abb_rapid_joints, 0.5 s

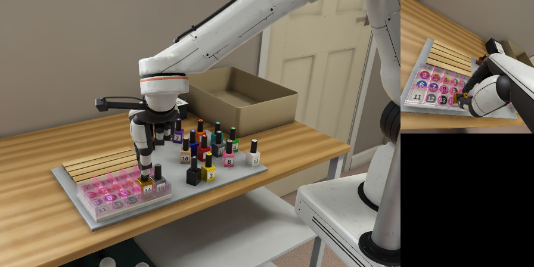R joints -74 21 105 -64 66 91, 341 505 106, 0 1 -100, 99 -13 0, 3, tips 21 47 176, 23 79 178, 9 64 89, -14 60 80, -31 60 72. Torso joints 407. Camera -487 717 593, 83 -35 -43, -37 -93 4
MoveAbsJ [-73.7,21.4,105.3,-63.6,65.7,90.6], vmax, fine, tool0;
g_MoveTo 3.0;
Set_thumb [21.4,47.1,176.0];
Set_index [22.8,79.3,178.2];
Set_middle [9.0,63.5,89.3];
Set_ring [-14.4,60.0,79.9];
Set_little [-31.2,59.6,72.1];
Set_torso [406.9];

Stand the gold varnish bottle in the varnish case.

MoveAbsJ [-73.7,22.0,105.8,-63.9,64.7,91.9], vmax, fine, tool0;
g_MoveTo 0.0;
Set_thumb [21.4,49.2,175.0];
Set_index [22.8,77.3,177.2];
Set_middle [8.9,63.4,88.9];
Set_ring [-14.4,61.0,78.9];
Set_little [-30.4,58.9,72.8];
